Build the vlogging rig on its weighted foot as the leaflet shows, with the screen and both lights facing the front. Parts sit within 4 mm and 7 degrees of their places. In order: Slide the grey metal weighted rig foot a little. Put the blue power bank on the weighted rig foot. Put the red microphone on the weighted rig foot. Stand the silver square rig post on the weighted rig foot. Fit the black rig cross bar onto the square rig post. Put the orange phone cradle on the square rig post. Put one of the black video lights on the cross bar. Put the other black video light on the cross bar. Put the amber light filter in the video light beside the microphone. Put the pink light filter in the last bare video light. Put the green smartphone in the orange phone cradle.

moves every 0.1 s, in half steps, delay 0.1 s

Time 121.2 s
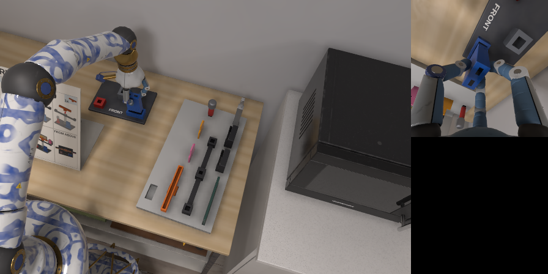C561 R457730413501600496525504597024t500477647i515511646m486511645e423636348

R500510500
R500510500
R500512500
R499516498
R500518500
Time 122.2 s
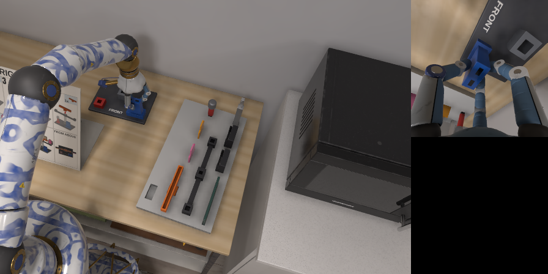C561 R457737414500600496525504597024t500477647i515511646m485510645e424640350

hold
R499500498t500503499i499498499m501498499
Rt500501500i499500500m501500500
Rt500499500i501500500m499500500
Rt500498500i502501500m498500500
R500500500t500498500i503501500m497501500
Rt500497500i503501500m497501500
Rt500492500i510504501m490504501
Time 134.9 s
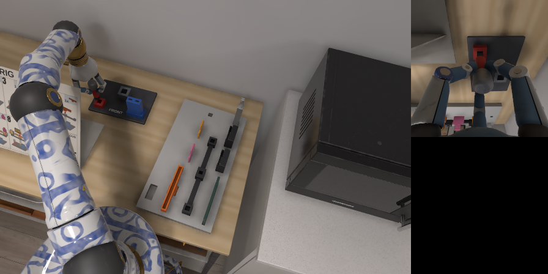C561 R421729420505600503569494572017t500487646i516510646m484509646e426641341

R504518501
R503514501499500498500i493496497m508497496
R502510499
R502510499
R500512500
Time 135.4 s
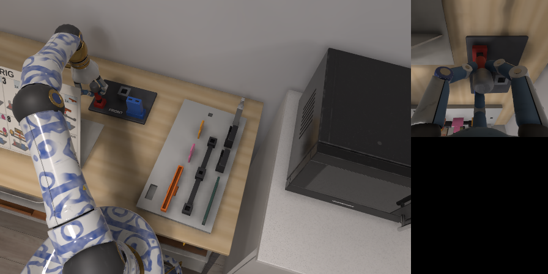C561 R422734420507600502569494572017t500488646i516510646m484510646e426644342

R500514500
R500514500
R500514500
R500514500
R500510500
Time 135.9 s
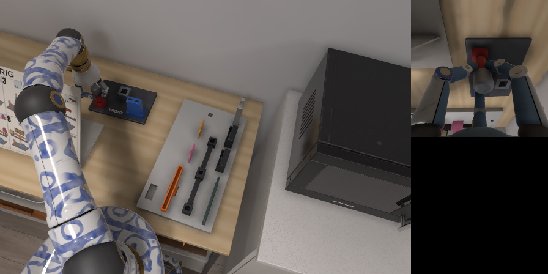C561 R422737420507600503569494572017t500488646i516510646m484510646e426646343

R500506500
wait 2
Rt500503499i496498499m504498499
Rt500499500i499500500m500500501
Ri501500500m499500500
Rt500498500i502501500m499501500
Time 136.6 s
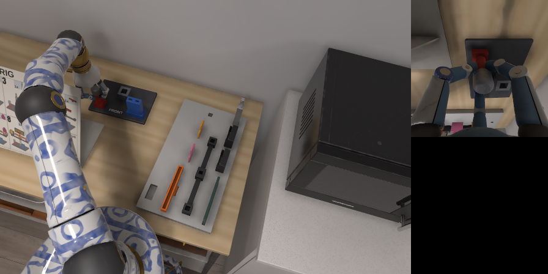C561 R422738420507600503569494572019t500487647i516510646m483510647e426646343

Rt500498500i502501500m499501499
Rt500497500i502502500m498502500
Rt500488500i507504500m492504500
Rt500486500i509505500m490505500
Ri507503500m493504500
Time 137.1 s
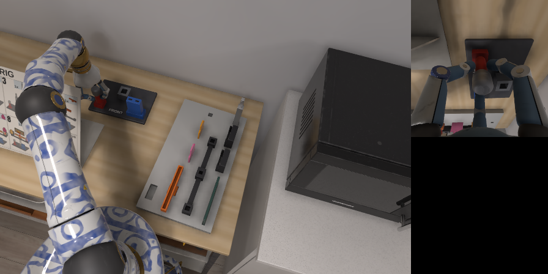C561 R422738420507600503569494572032t500478647i521513646m478513646e426647343

Ri503501500m498501500
hold
hold
hold
hold
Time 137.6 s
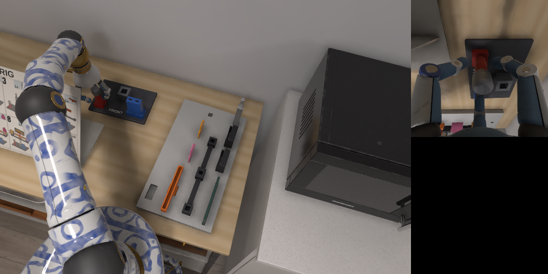C561 R422738420507600503569494572044t500471647i526515646m474515646e426647343

R502486499
R502470499
R504446499
R514428498
R550428492498504501500
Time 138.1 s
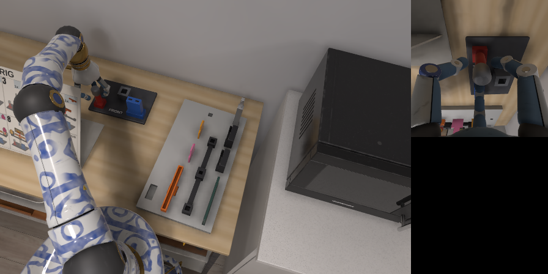C561 R423730420506600503569493572043t500470647i526515646m474515646e427641341

R591442488498508501500
R617452484499510503500
R623458484499510503500
R625464483498510501500
R627470483500510500500
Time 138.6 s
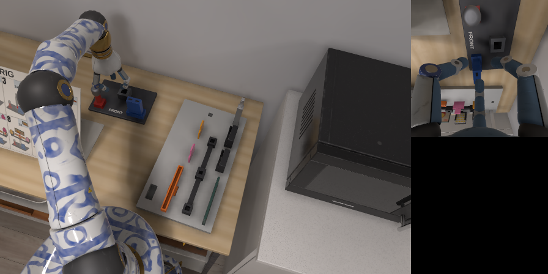C561 R448716417505600502574495567043t500470647i526515646m474515646e440627339

R627476483500510500500e550480499
R627480483498510501500
R627482483498508501500
R629482482501510502500
R629480482501510502500
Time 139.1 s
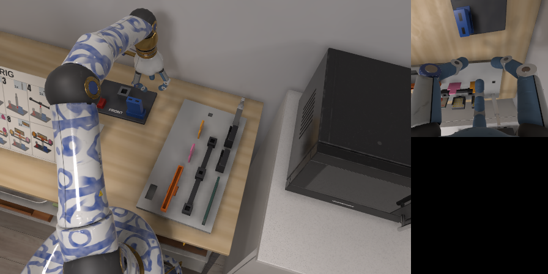C561 R478711414504600501579496561043t500470647i526515646m474515646e451624339

R627480483498510501500
R625482483498510501500
R627482483501510502500
R629480482501510502500
R629480484500510500500
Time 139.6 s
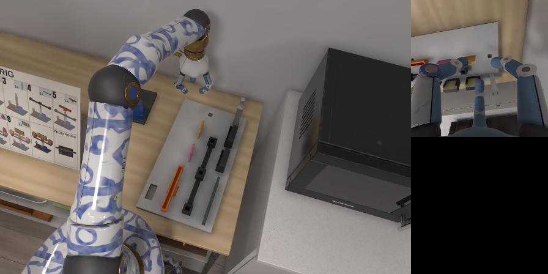C561 R514706409502600500585498553043t500470647i526515646m474515646e475627340

R625482485500508500500
R625486483498508501500
R608502484498508501500
R586520487500508500500
R549528495
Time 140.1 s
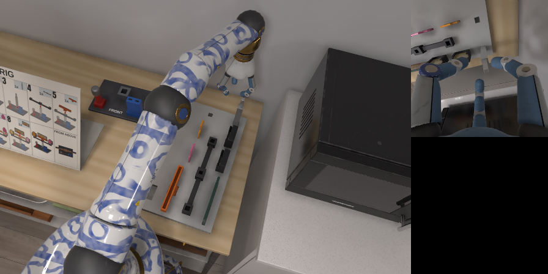C561 R543703406501600499589500546043t500470647i526515646m474515646e495640340

R518528498
R503518501
hold
hold
hold
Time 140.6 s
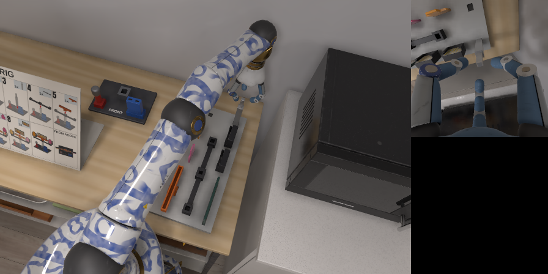C561 R550708405501600499589500545043t500470647i526515646m474515646e501647340

R500508500
R500518500
R500534500
R500546500
R501554502
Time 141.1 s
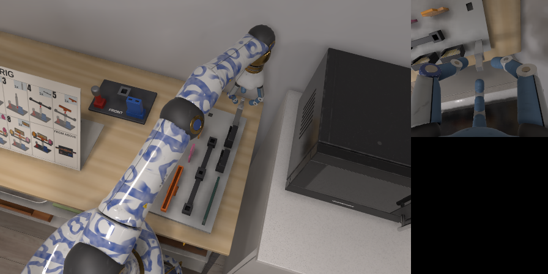C561 R549715405501600499589500545043t500470647i526515646m474515646e500648341

R501556502
R500556500
R500554500
R500540500
R500524500
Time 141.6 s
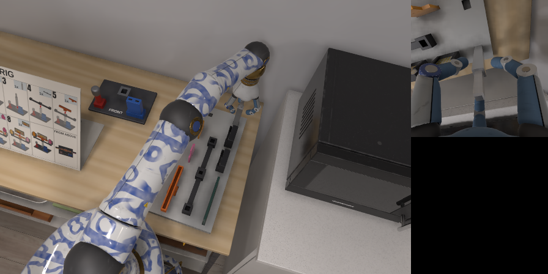C561 R550728405501600499589500545043t500470647i526515646m474515646e499652342

R500510500
hold
R500500500
Rt500505500i496498500m503498500
hold
Rt500505500i496498500m503498500
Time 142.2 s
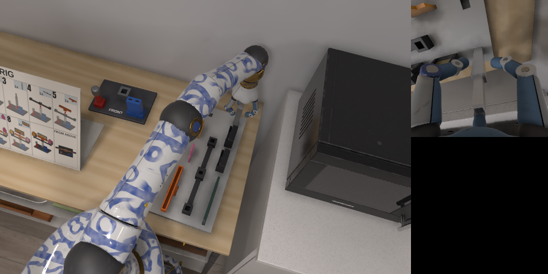C561 R550730405501600499589500545038t500474647i524514646m476514646e499653342

Rt500505500i496498500m503498500
Rt500505500i496498500m503498500
Rt500505500i496497500m503498500
Rt500505500i496497500m503498500
Rt500505500i496497500m503498500
